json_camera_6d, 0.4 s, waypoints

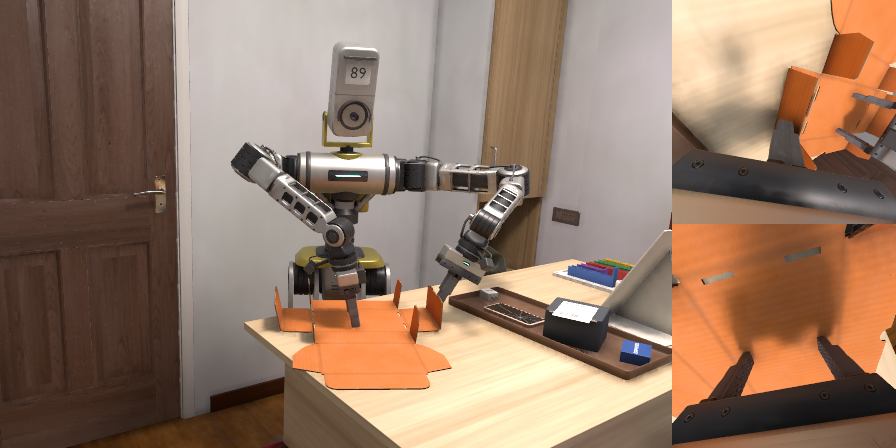R 42 221 1364, 17 96 22, -8 -20 98, 89. L 258 181 1375, -49 86 14, -87 -47 -18, 0. Base. Camera 507, 4 -98 -20
{"right": {"position": [0.042, 0.221, 1.364], "rotation": [-0.982, 0.183, -0.042, -0.080, -0.204, 0.976], "gripper": 0.089}, "left": {"position": [0.258, 0.181, 1.375], "rotation": [0.086, 0.206, -0.975, -0.867, -0.467, -0.175], "gripper": 0.000}, "base": [0.000, 0.000, 0.000]}

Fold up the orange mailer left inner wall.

{"right": {"position": [0.040, 0.232, 1.367], "rotation": [-0.982, 0.185, -0.046, -0.084, -0.205, 0.975], "gripper": 0.089}, "left": {"position": [0.208, 0.198, 1.373], "rotation": [0.086, 0.209, -0.974, -0.794, -0.576, -0.194], "gripper": 0.000}, "base": [0.000, 0.000, 0.000]}
